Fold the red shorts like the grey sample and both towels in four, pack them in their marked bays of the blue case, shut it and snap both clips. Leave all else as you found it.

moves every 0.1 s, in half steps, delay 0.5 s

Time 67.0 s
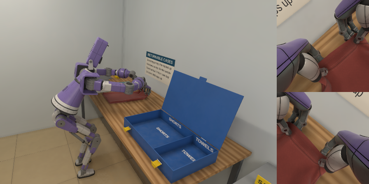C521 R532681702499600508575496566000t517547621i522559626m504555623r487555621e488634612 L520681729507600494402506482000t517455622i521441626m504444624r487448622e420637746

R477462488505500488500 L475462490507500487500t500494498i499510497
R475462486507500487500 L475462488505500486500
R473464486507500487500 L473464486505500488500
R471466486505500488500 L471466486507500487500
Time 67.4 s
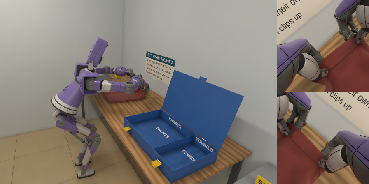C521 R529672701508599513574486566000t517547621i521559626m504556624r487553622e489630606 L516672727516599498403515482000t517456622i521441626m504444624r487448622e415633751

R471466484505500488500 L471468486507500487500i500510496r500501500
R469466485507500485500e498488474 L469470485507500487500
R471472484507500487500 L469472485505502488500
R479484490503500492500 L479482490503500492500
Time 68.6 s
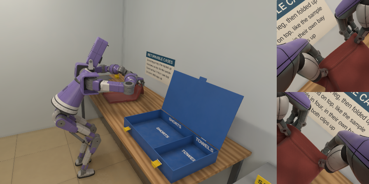C521 R516655694529593522568463563000t517547621i521559626m504556624r487553622e488626592 L504655721537593508409538485000t517456622i522442626m504445624r487449622e403631758

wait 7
R513510507499500506500 L513510507499502506500
R525520514495500510500 L525520512495502510500e517494493
R531526515495500512500 L531524513493500511500e521494490
R529524516495500512500 L529524514495500510500t500490496i499512496m500503499
R525524514495498510500t500508496i499489496m501498499 L527524512495502510500t500492497i499511496
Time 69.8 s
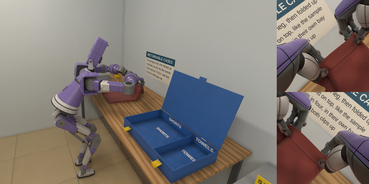C521 R516655694529593522568464563000t517547621i521559626m504556624r487553622e488626592 L504655721537593508409538485000t517456622i522442626m504445624r487449622e403631758

R525528514495498510500t500505498i499490497m500499500 L527528512493502513500t500493498i499510497m500502500
R525530512495500512500 L525528510493500511500m500502499
R523528512495500512500i499491497 L523528510495500510500t500492497
R521528510495500510500e500500526 L521530510495500510500i499511496r500501500
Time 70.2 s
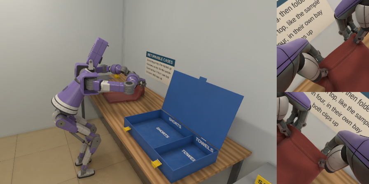C521 R521659697522596520571471564000t517547621i521559626m504556624r487553622e489626595 L508659723531595504406531484000t517456622i522442626m504445624r487449622e406631757

R519530510495500510500 L519532508495500510500
R519532508497500510500 L519534508495500510500
R517536509495500510500 L519536508495500510500
R517536507495500508500 L517536509495500510500
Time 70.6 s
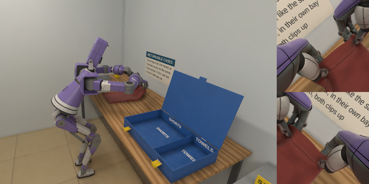C521 R526665700513598516573480566000t516546621i521559626m504556624r487553622e489628601 L514665725522597500404522484000t517457623i522442626m504446624r487449622e410631754

R515538509495500508500 L515536509495500510500
R515538507495500510500 L515536507495500510500
R513536507495500510500 L513538507497500508500
R512538505495502510500 L512538505497500508500
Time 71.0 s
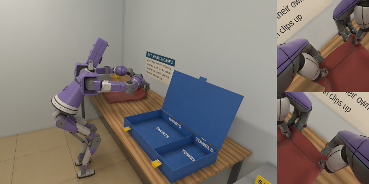C521 R530672702505599512574488566000t516546621i521559626m504556624r487553622e489629606 L517672727514599496402513483000t517457622i522443626m504447624r487450622e415633751

R512538505497500508500 L511538507495498510500
R510536505497500508500 L510536505495500510500e520504478
R508536503495500508500 L508536503497500508500
R504522504497500506500t500507497i499490496 L506522503498500504500
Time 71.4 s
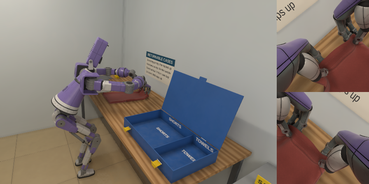C521 R533680703498600508574496567000t516546621i521559626m504556624r487553622e488632612 L520680729506599492402505483000t517457622i522443626m504447624r487450622e419635747

R502508502t500506498i500491497
L500500500
hold
hold
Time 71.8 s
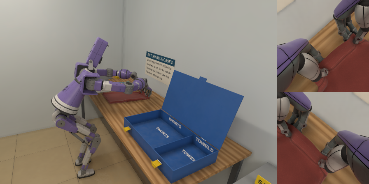C521 R535688704490599505574504567000t516546621i521559626m504556624r487553622e487635618 L522688730499599489401497483000t517457623i522443626m504447624r487450622e424637742

Lt499493498i498509497m500501500r500499500
L502500502t499499500i499505498m500498501r500496500
Lt498506501i499500499m500495501r500493500
L504500502t499508501i500499499m500495501r500492500
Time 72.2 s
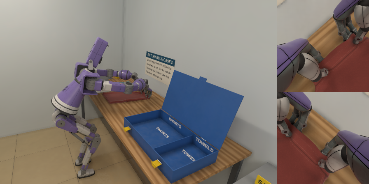C521 R535689704488599504574506567000t516546622i522559626m504556624r487553621e486636621 L523690730498599488401496483000t517457623i522443626m504447624r487450622e425638740

Lt499512502i500494500m500492501r500492500
Lt500508501r500493500
Lm500497500
Lt500501500i500499500
hold
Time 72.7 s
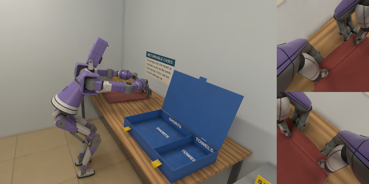C521 R535689704489599504574506567000t516546622i522559626m504556624r487553621e486636621 L523690730498599488402496483001t515460623i521444625m504444625r487446621e425638740

Lt500502500i500498500m500498500r500497500
L502500502m500497500
hold
hold
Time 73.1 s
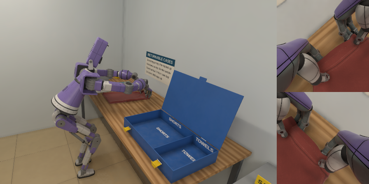C521 R535689704489599504574506567000t516546622i522559626m504556624r487553621e486636621 L523690730498599488402496483016t515469624i521438625m504438625r487438621e426638740

Lt500502500i500498500m500498500r500497500
Lt500503500i500497500m500497500
hold
hold
Lt500502500i500498500m500498500r500497500
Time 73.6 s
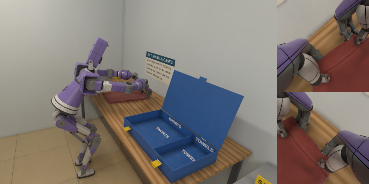C521 R535689704489599504574506567000t516546622i522559626m504556624r487553621e486636621 L524690730498599488401496483020t515471624i521436625m504436625r487435621e426638740

L502500500t500503500i500498500m500497500
Li500498500
hold
Lt500502500i500498500m500498500r500497500
Lt500503500i500497500m500497500r500497500
L500500502
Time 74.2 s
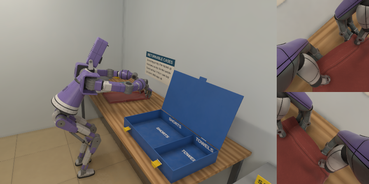C521 R535689704489599504574506567000t516546622i522559626m504556624r487553621e486636621 L524690730498599488402496483027t515474624i521432625m504432625r487432621e426638740

hold
Lt500502500i500498500m500498500r500497500
L500500500t500503500i500497500m500497500r500496500
hold
hold
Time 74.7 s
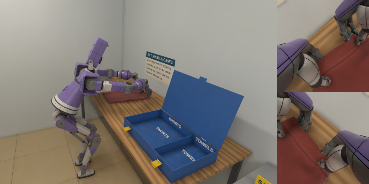C521 R535689704489599504574506567000t516546622i522559626m504556624r487553621e486636621 L524690730498599488402496483034t515478624i521429625m504429625r487429621e426638739

Lt501502500i500498500m500498500r500498500
L500498500t501503500i500497500m500498500r500498500
hold
hold
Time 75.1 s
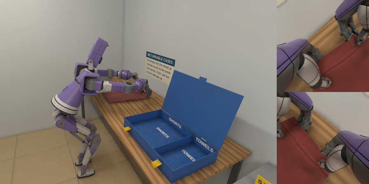C521 R535689704489599504574506567000t516546622i522559626m504556624r487553621e486636621 L524690731498599488402496483039t514480624i521426626m504426625r487425621e426638739

Lt500502500i500498500m500498500r500498501
Lt500503500i500498500m500497500r500497501
Lr500497500
hold
Lt500502500i500498500m500498500r500498500
Lt500503500i500497500m500497500r500497500
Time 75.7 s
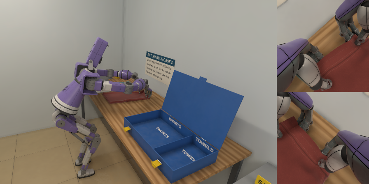C521 R535689704489599504574506567000t516546622i522559626m504556624r487553621e486636621 L524689731498599488402496483046t515484624i521422626m504423625r487423621e426638739

hold
L500498500
Lt500502500i500498500m500498500r500498500
Lt500503500i500497500m500497500r500498500
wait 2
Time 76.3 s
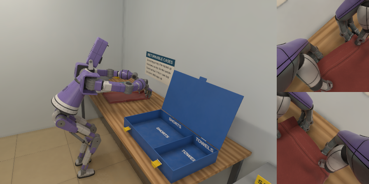C521 R535689704489599504574506567000t516546622i522559626m504556624r487553621e486636621 L524689731498599488402496483053t515487624i521419626m504419625r487418622e426638739

L500496500r500499500
L494472499508498495500
L488450497513496491500
L488460497509498493500
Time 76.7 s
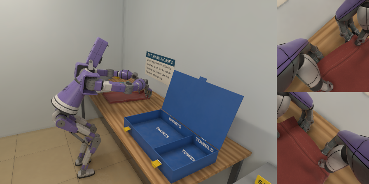C521 R535689704489599504574506567000t516546622i522559626m504556624r487553621e486636621 L524689731498599488401496483058t515490624i521417626m504416625r487416622e426638739

hold
R500502500 L500500500500500500500
hold
hold
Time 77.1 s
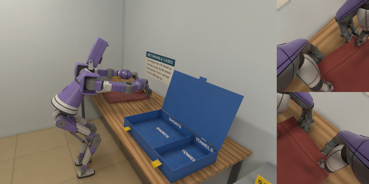C521 R535690704488599504574506567000t516546622i522559626m504556624r487553621e486636621 L524687731499600490402498483061t515492624i521415626m504415625r487415622e425637741

L496508496
L491518493502498500500
L489522491502496502500
L489522489502494502500
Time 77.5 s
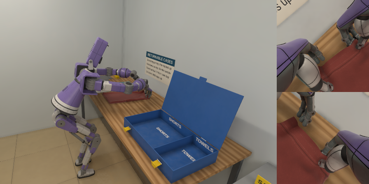C521 R535690704489599504574506567000t516546622i522559626m504556624r487553621e486636621 L522682730503600495402502481061t515492624i521415626m504415625r487414622e423635743

L489522489
L489522491502496500500
L492514495
hold
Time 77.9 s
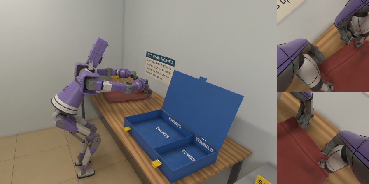C521 R535690704489599504574506567000t516546622i522559626m504556624r487553621e486636621 L521684730503600496402502481061t515492624i521415626m504415625r487414622e422636744

L500500500
hold
hold
L500502500
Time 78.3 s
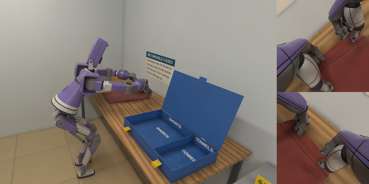C521 R535690704489599504574506567000t516546622i522559626m504556624r487553621e486636621 L519689728502600497403502477061t515492624i521415626m504415625r487414622e421638744

L500506500
L500508500
L500508500
L500508500
L500508500
L500508500
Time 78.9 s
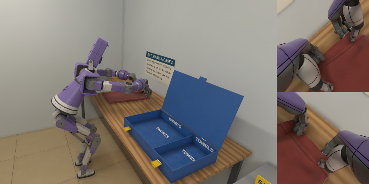C521 R535690704489599504574506567000t516546622i522559626m504556624r487553621e486636621 L519689728502600497403502477061t515492624i521415626m504415625r487414622e421638744

L500508500i499499500
L500508500m501500501
hold
L498510500m501499501
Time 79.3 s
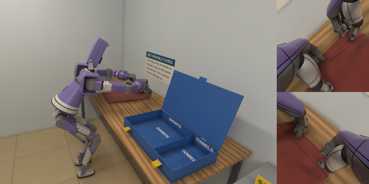C521 R535690704489599504574506567000t516546622i522559626m504556624r487553621e486636621 L519690727502600497403502477062t515492624i521415626m504415625r487414622e421639744

Ri499490497
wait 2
Rm501498499 Li500499500
Lm500499501
hold
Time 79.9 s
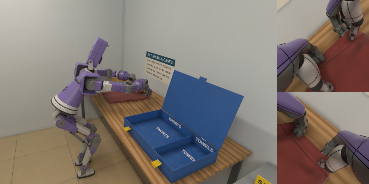C521 R535689704489599504574506567000t516546622i522559626m504556624r487553621e486636621 L519691728503600497403503477062t515492624i521415625m504415625r487414622e421639744

hold
Lt500497500i500501500m500501500r500505500
L498510498t501490500i500505500m500503500r500506500
L496510498t501480498i500511499m500506499
Lt502470495i500517498m500509499r500504500
L496510500t502471493i499518497m500511498r500505500
L496508500t501483496i499513498m500510499r500508500
L494508500t500496499i500507499m500506500r500506500
L494508500t499509503i500499501m500501501r500502500
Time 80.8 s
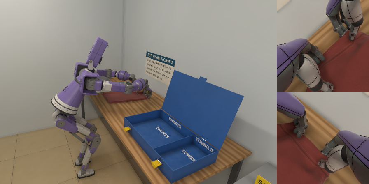C521 R535689704489599504574506567000t516546622i522558626m504556624r487553621e486636621 L519691727503600497403503477060t515491624i521415625m504415625r487417622e421640744

L494510500t498517505i500494502m500498502r500499500
L494510500t498518504i500493502m500497502r500498500
L494510500t499512502i500495501m500500501r500501500
Lt500508501i500496501m500501501
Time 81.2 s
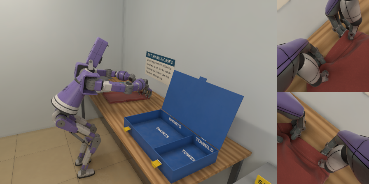C521 R535690704489599504574506567000t517546622i522559626m504556624r487553621e486636621 L518691727503600497403503477017t517461619i521432623m504426623r487424622e421640745

L494512500t500501500i500499500m500500501r500504500
Lt500494500i500502500m500501500r500505500
L494512500t501485497i500507499m500503499
L494512499t502475493i500514497m500507498
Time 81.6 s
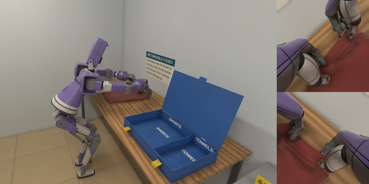C521 R535689704489599504574506567000t517546622i522558626m504556624r487553621e486636621 L518691727504600497403503477031t515474624i521429625m504426625r487425622e420640745

Lt503472490i499517496m500509498r500502500
L494510500t502479492i499516496m500508499r500503500
L492510501i499513496m500507499r500504500
Lt501491497r500504500
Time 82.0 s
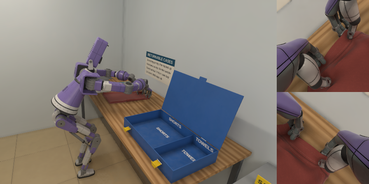C521 R535689704489599504574506567000t517546622i522558626m504556624r487553621e486636621 L517691727504600497403503477036t515478624i521427625m504425625r487428622e419640746

Rt500508497i499489496 L494512502t501489496i500513496m500506499r500504500
Rt500511495i499488495m500497499 L494512502m500506499r500504500
Rt501514493i498486494m500496498 L492512503t501488495i500515496m500507499
Rt500507497i498490496m500498499 L492512503t501487494r500503500
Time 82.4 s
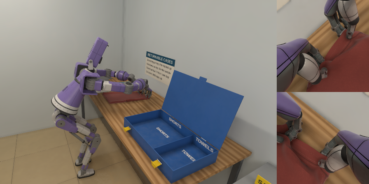C521 R535690704489599504574506567000t517546622i522558626m504556624r487553621e486636621 L517691726504600497403503477004t517454618i521437624m504433623r487432622e419640746

L492512501i499516495m501507498r500503500
Rt501509496i499489496m500498499 L492512501t501486494i499516495m501508498
Rt501513495i499487495m500497499 Li499517494r500503500
Rt501515493i499485494m500496498 L492512503t501485493
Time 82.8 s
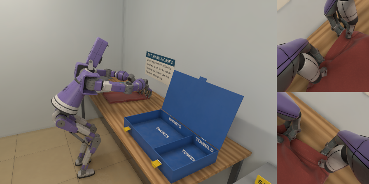C521 R535690704489599504574506567000t517546622i522558626m504556624r487553621e486636621 L516691726504600497403503477002t517453619i521437624m504435624r487436622e419640746

Rt502518491i499483493m500495498 Li499518494m500508497
Rt502520489i499482492m500494497 L492514503
Rt503522488i499481492 L492512503
Rt503521489 Lt501484492m500509497r500502500
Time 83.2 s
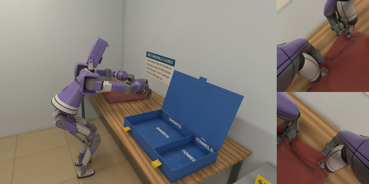C521 R535690704489599504574506567000t516546622i521559626m504556624r487553621e486636621 L515691726504600497403503477002t518454619i521437625m504436624r487439622e418640747

hold
Li499518493
Rt503521489
hold
